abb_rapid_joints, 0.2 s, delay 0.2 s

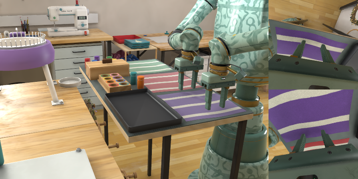R joints 44 6 -68 100 92 -137 37, 345 20 37, 1 0 -100, 100 0 1, 50. L joints 79 51 -107 120 90 -84 9, 349 217 34, 1 1 -100, 100 0 1, 50. Torso joints 414. Base. Camera 935 944 427, -33 -87 -35, -93 35 1
T_ROB_R: MoveAbsJ [43.7,6.1,-67.6,99.9,91.9,-136.8,36.7], vmax, fine, tool0;
T_ROB_R: g_MoveTo 50.0;
T_ROB_L: MoveAbsJ [78.6,51.2,-107.1,120.4,89.7,-84.3,9.1], vmax, fine, tool0;
T_ROB_L: g_MoveTo 50.0;
Set_torso [413.9];
Set_base [0.0,0.0,0.0];

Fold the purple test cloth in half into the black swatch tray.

T_ROB_R: MoveAbsJ [41.3,5.8,-67.3,97.6,86.3,-133.0,31.8], vmax, fine, tool0;
T_ROB_L: MoveAbsJ [76.0,50.1,-107.4,118.2,86.7,-82.2,8.3], vmax, fine, tool0;
